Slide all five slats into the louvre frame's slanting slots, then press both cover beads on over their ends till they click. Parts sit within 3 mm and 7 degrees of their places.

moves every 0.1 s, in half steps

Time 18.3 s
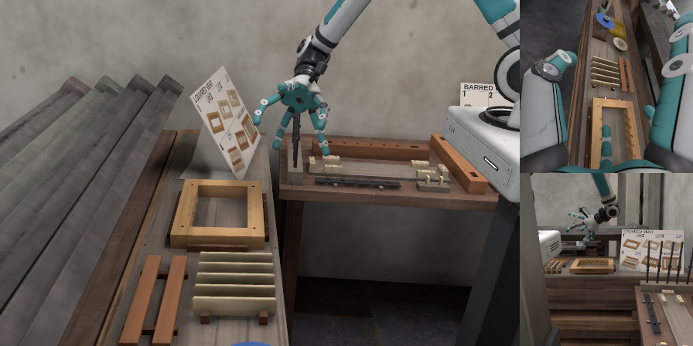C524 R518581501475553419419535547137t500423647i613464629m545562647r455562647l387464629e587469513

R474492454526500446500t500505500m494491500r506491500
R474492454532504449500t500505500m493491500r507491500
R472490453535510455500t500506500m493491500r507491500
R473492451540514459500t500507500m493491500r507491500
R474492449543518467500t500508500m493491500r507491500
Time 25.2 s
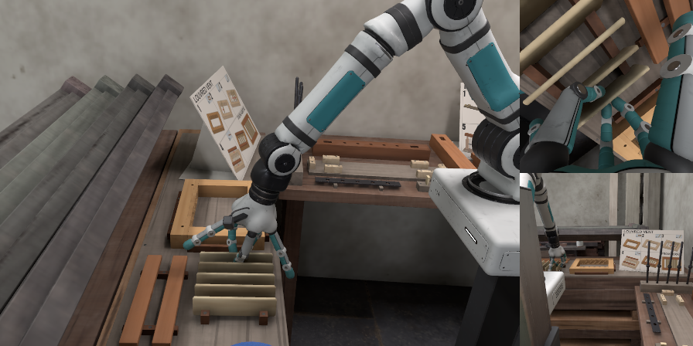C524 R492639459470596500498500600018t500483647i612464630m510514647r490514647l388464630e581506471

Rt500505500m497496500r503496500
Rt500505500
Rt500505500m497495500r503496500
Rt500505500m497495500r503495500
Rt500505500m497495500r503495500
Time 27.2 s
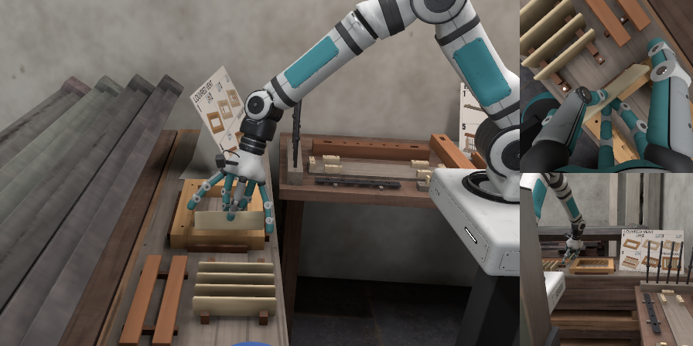C524 R486626482474590466497535594005t500490646i590471645m506508646r494508647l410471645e582505488

R478502596462500497500
R478502596462498497500
R476502595463498498500
R479506592465500498500
R485516575470500498500
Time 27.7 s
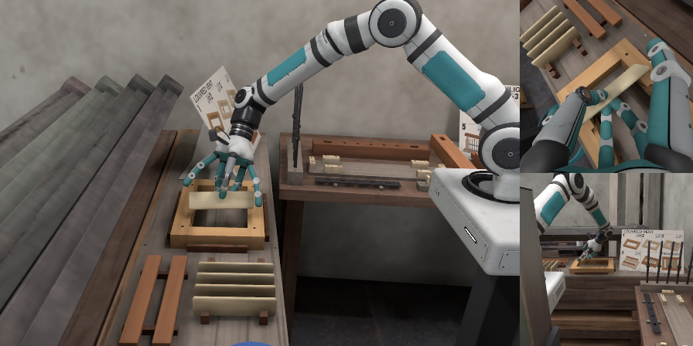C524 R480626504477576440498562579005t500491646i589471645m506508646r494509647l411471645e571520508

R491524556479500498500
R496524531487500498500
R501518516494500499500
R502510505497500501500
hold
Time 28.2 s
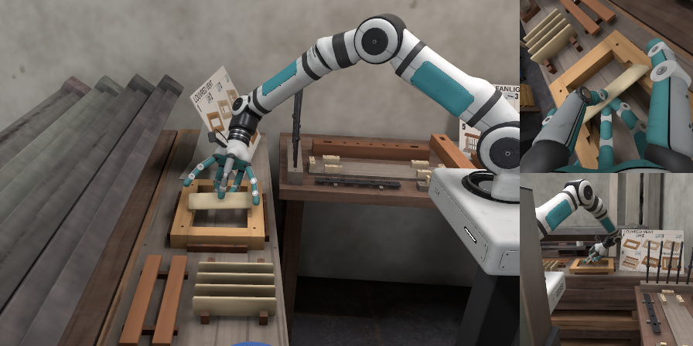C524 R479632513477568431498571571005t500491646i589471645m506508646r494509647l411471645e567531516

hold
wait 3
Rt500512493m493490493r508491493
hold
R502498496
hold
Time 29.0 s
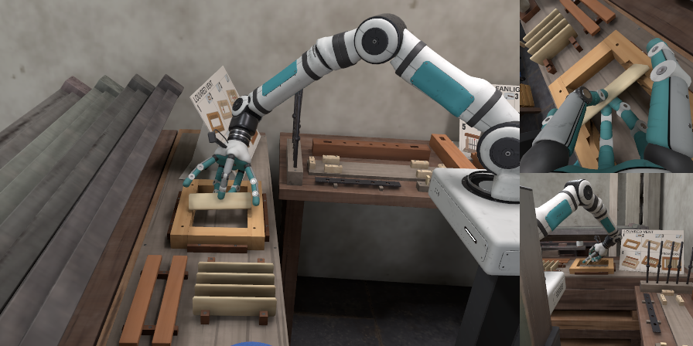C524 R479632513477569431498571571005t500490646i589471645m506508646r494509646l411471645e567531516

hold
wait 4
R503502495
R503506488501502498500
R503506486
R502506487
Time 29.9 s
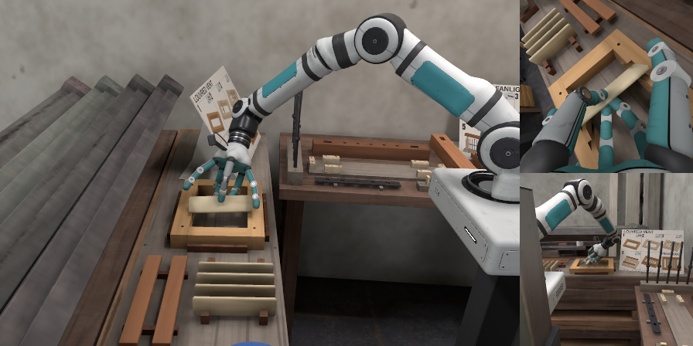C524 R479633511477569431500571571005t500490646i589471645m506508646r494509646l411471645e567530515

R500506491
R502506492
R502506492499502502500
R504506491500504504500
R506506492499506506500
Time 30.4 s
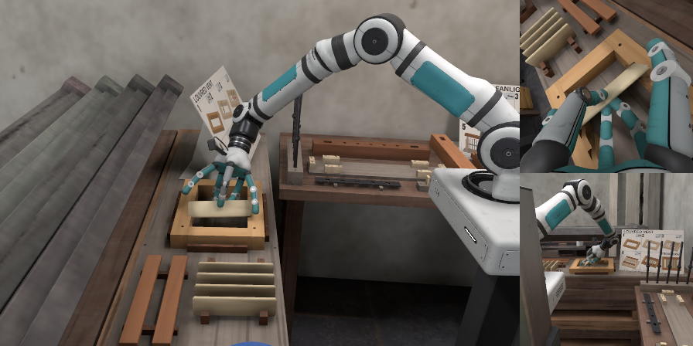C524 R479635508476569431500571571004t500490646i589471645m506508646r494508646l411471645e566530514

R506506492
R504506493501502503500
R502506492
R502506492
R502506492
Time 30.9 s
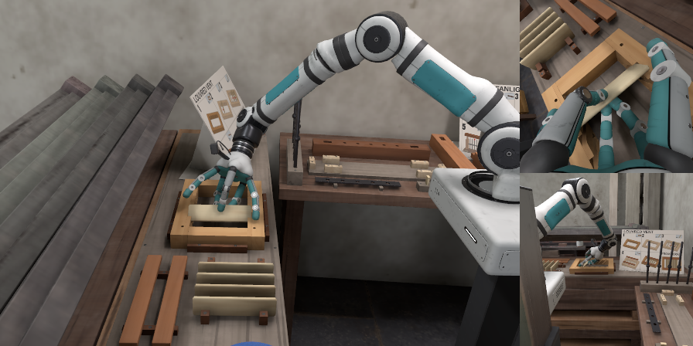C524 R479637506473568432499571571004t500490646i589471645m506508646r494508646l411471645e567529514

R503504495
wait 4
Rt500506497m496495497r504495497
Rt500501500m500499500r500499500
Rt500499500m500501500r500501500
Rm500501499r500501499
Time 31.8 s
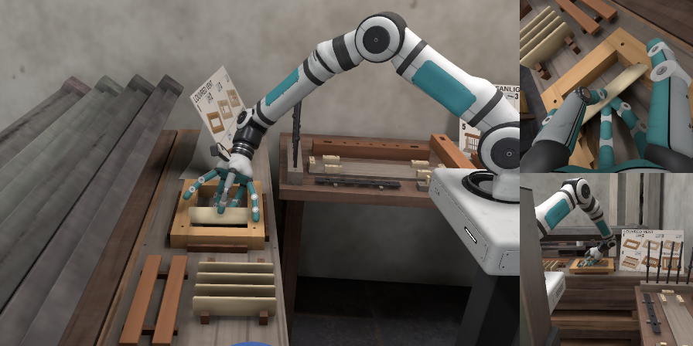C524 R480638506473568432499571571008t500488647i589471645m507509647r493510647l411471645e566529514

Rt500499499m500501499r500501499
Rm501501499r499501499
Rt500495499i502500499m503504500r498504500l498500499
Rt500495500i511496494r498503500l489496494
Ri513496492l487496492
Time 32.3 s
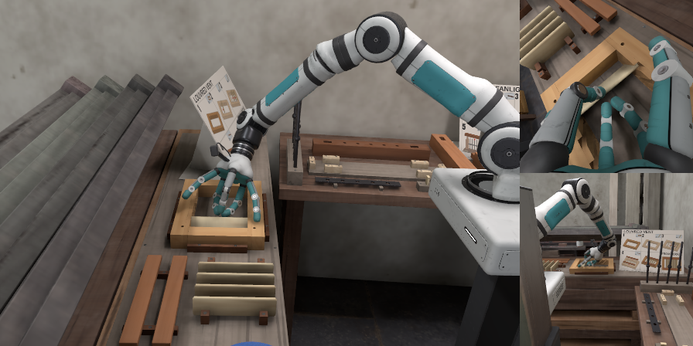C524 R480638506473568432499571571016t500484646i595469642m510513646r491513646l405469642e566529514

Ri513496492l487496492
Ri512496491r499501500l488496491
hold
Ri507497494l493498494
Ri505498496l495498496
